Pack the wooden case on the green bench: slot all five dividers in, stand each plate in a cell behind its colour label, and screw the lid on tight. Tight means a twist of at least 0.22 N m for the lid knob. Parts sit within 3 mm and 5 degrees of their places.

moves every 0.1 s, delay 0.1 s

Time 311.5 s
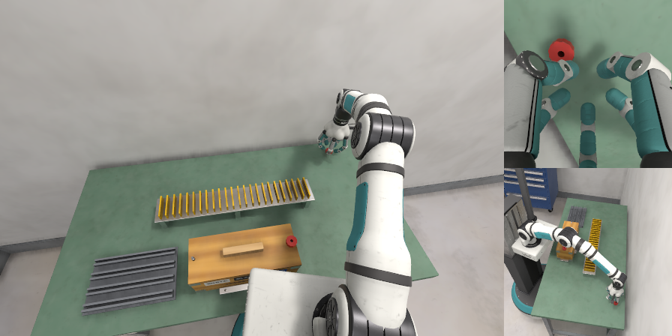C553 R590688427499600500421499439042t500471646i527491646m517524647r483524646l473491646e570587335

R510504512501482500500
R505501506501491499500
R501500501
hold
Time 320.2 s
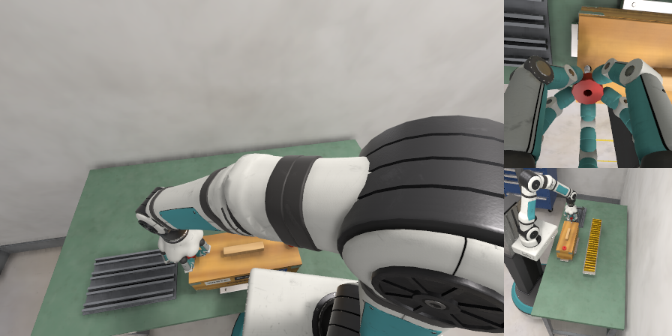C553 R459661299500600501577500436028t500477646i520493646m512517646r487518646l480493646e532533265

R501509500
R501508500
R501507500
R501505500
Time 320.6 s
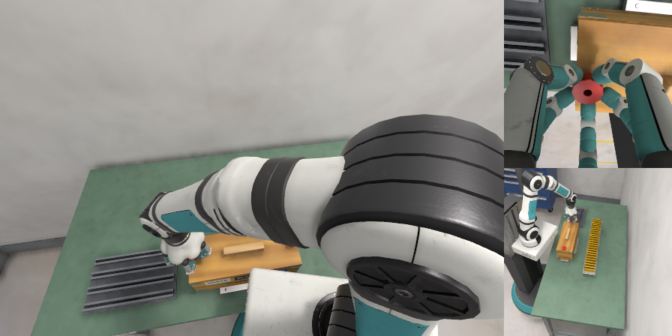C553 R459665299500600501577500436028t500477646i520493646m512517646r487518646l480493646e529534266

hold
hold
R501500499500502500500
R501500500500514500500
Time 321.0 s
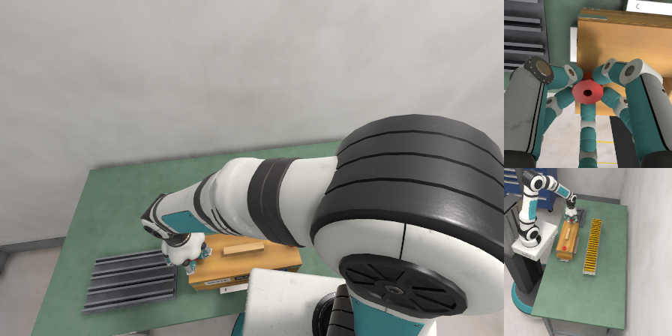C553 R459666299500600501577501436028t500477646i520493646m512517646r487518646l480493646e528534267

R501501500500528500500
R501501500500540500500
R501501500500547501500
R501500500500550501500
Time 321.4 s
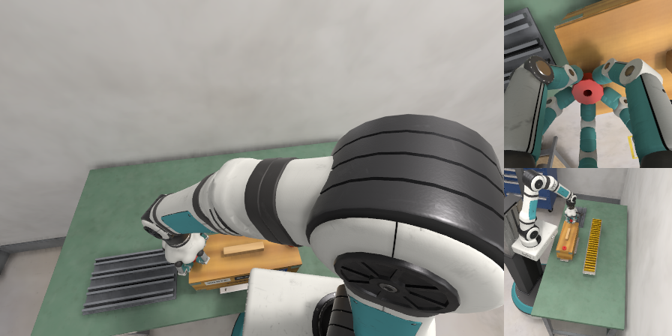C553 R459667299500600500540500408028t500478646i520493646m512517646r487518646l480493646e527535267

R501499500500552500500
R501500500500552500500
R501499500500551500500
R501499500500551500500
